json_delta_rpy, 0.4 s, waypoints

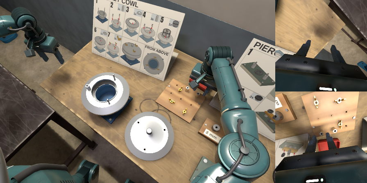R 611 -296 69, 0 0 -100, 26 97 0, 33. L 508 342 119, -1 0 -100, -17 99 0, 68. Base. Camera 205 -221 690, 43 23 -87, 38 -92 -5

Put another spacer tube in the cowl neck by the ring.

{"right": {"position": {"x": 0.3, "y": 1.2, "z": -35.4}, "grip": 0.18}, "left": {"position": {"x": 0.1, "y": -0.1, "z": 0.1}}}
